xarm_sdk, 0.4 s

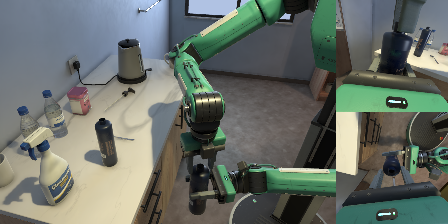R 536 -230 309, -2 0 -100, -84 54 1, 52. L 553 -244 220, 78 -63 1, -63 -78 -1, 55. Camera 951 36 850, -59 -56 -58, -69 73 0
right.set_servo_cartesian([535.8, -230.4, 308.7, 179.2, -0.3, -122.8])
right.set_gripper_position(398)
left.set_servo_cartesian([553.4, -243.6, 220.3, -44.7, -89.6, -174.1])
left.set_gripper_position(427)

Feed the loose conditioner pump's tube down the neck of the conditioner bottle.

right.set_servo_cartesian([526.8, -243.7, 339.7, 180.3, -0.3, -119.4])
right.set_gripper_position(420)
left.set_servo_cartesian([553.4, -243.7, 221.4, -32.0, -89.5, -186.8])
left.set_gripper_position(383)
